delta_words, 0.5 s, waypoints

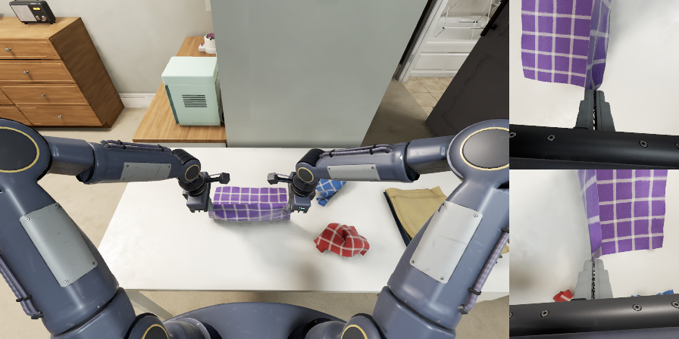R 114 645 403, -14 99 9, 0 -9 100, 1. L -145 645 404, 14 99 9, 0 9 -100, 1. Base. Head 0 49. Camera 1577, 0 75 66, 100 0 0

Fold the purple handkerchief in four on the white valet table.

R down 21 near 28 tipnear 2 close 1 L down 21 near 26 tipnear 2 close 1
